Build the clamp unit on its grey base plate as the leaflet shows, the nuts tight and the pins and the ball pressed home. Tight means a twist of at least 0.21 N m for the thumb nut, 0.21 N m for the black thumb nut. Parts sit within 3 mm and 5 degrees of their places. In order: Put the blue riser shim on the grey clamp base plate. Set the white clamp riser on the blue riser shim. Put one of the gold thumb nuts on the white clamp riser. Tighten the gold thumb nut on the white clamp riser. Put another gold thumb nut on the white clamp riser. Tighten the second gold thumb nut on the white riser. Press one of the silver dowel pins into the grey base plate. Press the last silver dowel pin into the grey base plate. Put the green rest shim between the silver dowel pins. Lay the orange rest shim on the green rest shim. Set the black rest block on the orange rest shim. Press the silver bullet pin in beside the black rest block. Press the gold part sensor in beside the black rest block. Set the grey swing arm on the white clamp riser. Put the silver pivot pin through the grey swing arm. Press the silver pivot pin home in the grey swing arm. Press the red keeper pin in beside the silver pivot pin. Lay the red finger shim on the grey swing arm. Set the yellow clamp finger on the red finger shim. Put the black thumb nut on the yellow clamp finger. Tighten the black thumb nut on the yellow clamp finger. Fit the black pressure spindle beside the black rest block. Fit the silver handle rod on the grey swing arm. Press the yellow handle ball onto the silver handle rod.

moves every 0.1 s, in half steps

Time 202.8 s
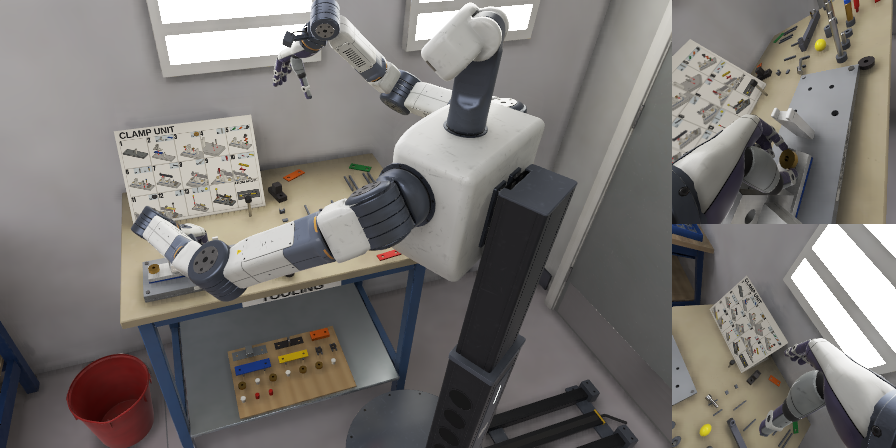C539 R475638562500600500426500567096t515488623i521606624m504606625r487607622l472604602e550645572 L410739504502600501456502410017t516476624i515432625m507456569r490458562l478460556e448673426

Lt502486498i501514498
Lt501485497i502515497
Lt498486497i502514496
Lt497486497i503514496
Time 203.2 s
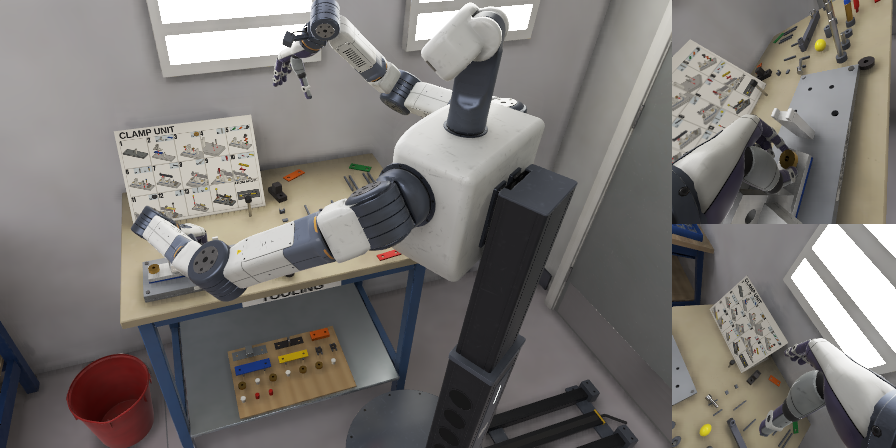C539 R475638562500600500426500567096t515488623i521606624m504606625r487607622l472604602e550645572 L410739504502600501456502410013t515474624i515435626m507456569r490458562l478460556e448673426

Lt497485497i504514496
Lt496484497i505515496
Lt496483496i505516495
Lt497482497
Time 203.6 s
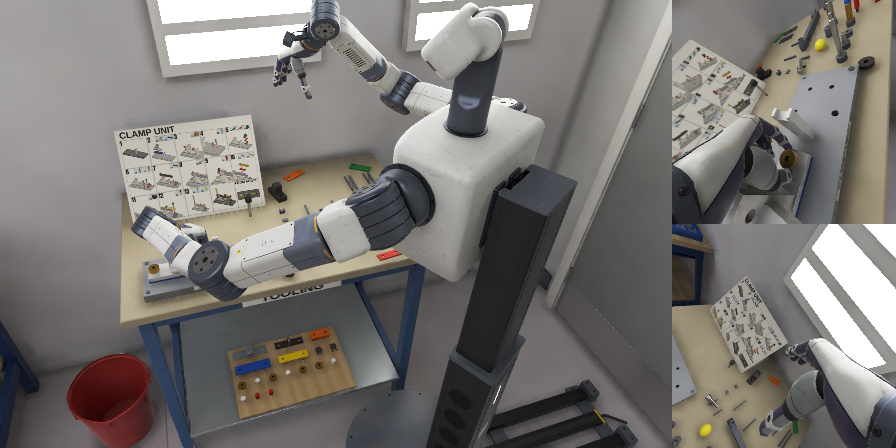C539 R475638562500600500426500567096t515488623i521606624m504606625r487607622l472604602e550645572 L410739504502600501456502410012t509473624i522436626m507456569r490458562l478460556e448673426

Lt499482497i501517495
Lt501482498i499517496
hold
Lt496499500i504502500
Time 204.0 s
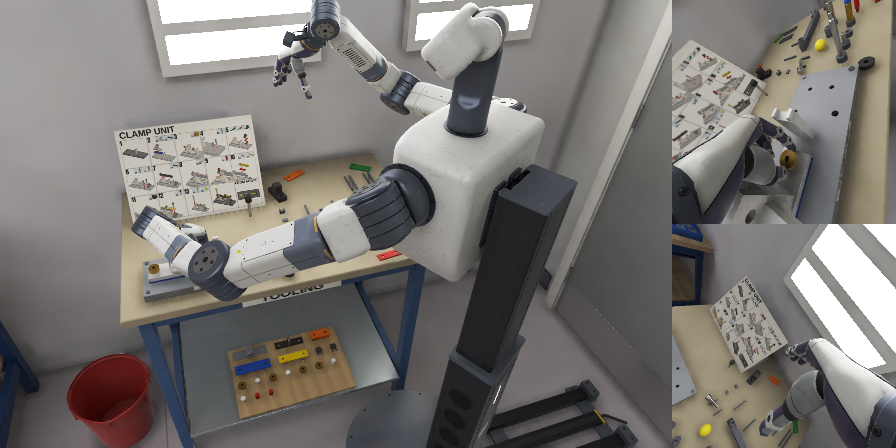C539 R476638562500600500426500567096t515488623i521606624m504606625r487607622l472604602e550645572 L410739504502600501456502410005t501468625i529441626m507456569r490458562l478460556e448673426

Lt495501499i505499499
Lt498503499i503497499
Lt504507500i496494500
Lt512509500i488492500
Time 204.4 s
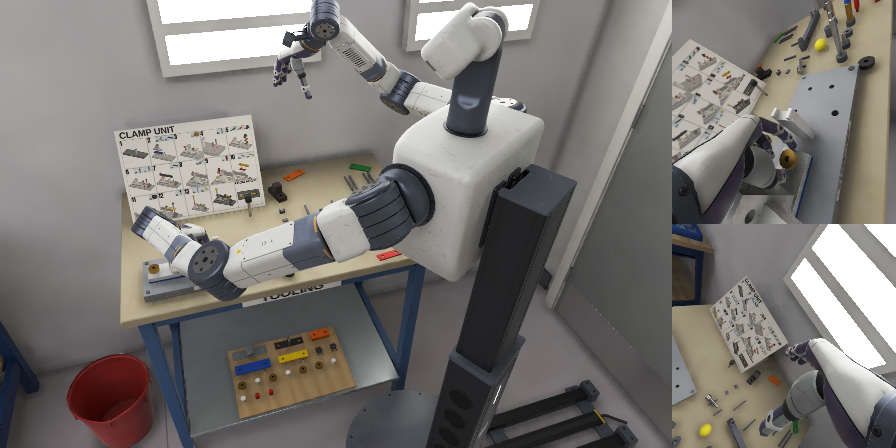C539 R475638562500600500426500567096t515488623i521606624m504606625r487607622l472604602e550645572 L410739504502600501456502410009t499471624i531438626m507456569r490458562l478460556e448673426

L500500500t516508500i484493500
Lt514503500i488497500
Lt507496499i494505499
Lt503488498i500512498
